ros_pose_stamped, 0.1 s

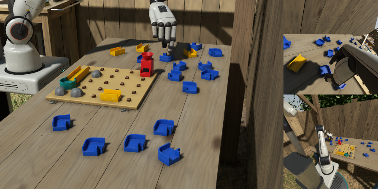R 643 252 66, 1 0 -100, 54 -84 0, 27, tips 22 33 176, 22 100 178, 9 61 105, -14 58 93, -31 56 84. Base. Camera 970 -1284 545, -26 87 -42, 96 28 -1
pose: {position: {x: 0.6431, y: 0.2516, z: 0.0665}, orientation: {x: -0.960, y: -0.281, z: -0.003, w: 0.001}}
gripper: {position: 0.0268}
thumb: {thumb_x: 0.0216, thumb_y: 0.0328, thumb_z: 0.1764}
index: {index_x: 0.0215, index_y: 0.1004, index_z: 0.1779}
middle: {middle_x: 0.0089, middle_y: 0.0615, middle_z: 0.1050}
ring: {ring_x: -0.0141, ring_y: 0.0575, ring_z: 0.0933}
little: {little_x: -0.0306, little_y: 0.0556, little_z: 0.0843}
base: {forward: 0.0000, left: 0.0000, turn_left: 0.000}

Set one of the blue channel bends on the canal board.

pose: {position: {x: 0.6444, y: 0.2511, z: 0.0634}, orientation: {x: -0.960, y: -0.281, z: -0.004, w: 0.001}}
gripper: {position: 0.0364}
thumb: {thumb_x: 0.0216, thumb_y: 0.0253, thumb_z: 0.1764}
index: {index_x: 0.0215, index_y: 0.1074, index_z: 0.1779}
middle: {middle_x: 0.0087, middle_y: 0.0622, middle_z: 0.1050}
ring: {ring_x: -0.0141, ring_y: 0.0575, ring_z: 0.0934}
little: {little_x: -0.0303, little_y: 0.0557, little_z: 0.0836}
base: {forward: -0.0001, left: -0.0003, turn_left: 0.000}
